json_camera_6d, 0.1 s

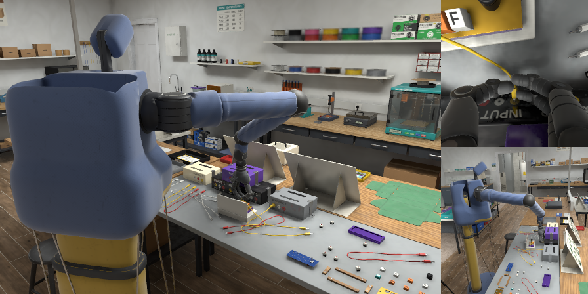R 123 290 1958, 6 94 34, -66 -22 72, 0, tips 0 -13 159, 15 4 159, -15 14 160. Base. Camera 890, -1 -95 -30
{"arm": {"position": [0.123, 0.290, 1.958], "rotation": [-0.745, 0.264, -0.612, -0.664, -0.217, 0.715], "gripper": 0.000, "thumb": [0.000, -0.013, 0.159], "index": [0.015, 0.004, 0.159], "middle": [-0.015, 0.014, 0.160]}, "base": [0.000, 0.000, 0.000]}

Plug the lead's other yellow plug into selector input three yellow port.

{"arm": {"position": [0.128, 0.288, 1.963], "rotation": [-0.747, 0.264, -0.610, -0.662, -0.217, 0.717], "gripper": 0.000, "thumb": [0.000, 0.003, 0.148], "index": [0.015, -0.008, 0.152], "middle": [-0.015, -0.002, 0.152]}, "base": [0.000, 0.000, -0.001]}
